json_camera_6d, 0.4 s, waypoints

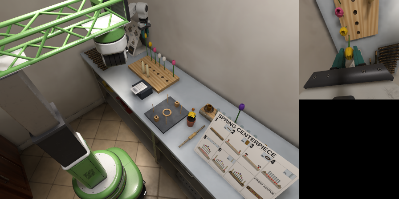R -37 -534 1498, 8 64 77, -82 48 -31, 28. Base. Camera 1057, -8 -65 -76
{"arm": {"position": [-0.037, -0.534, 1.498], "rotation": [0.566, 0.604, -0.561, -0.821, 0.477, -0.314], "gripper": 0.028}, "base": [0.000, 0.000, 0.000]}

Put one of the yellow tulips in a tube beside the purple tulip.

{"arm": {"position": [-0.048, -0.494, 1.418], "rotation": [0.360, 0.695, -0.622, -0.929, 0.325, -0.175], "gripper": 0.025}, "base": [0.000, 0.000, 0.000]}
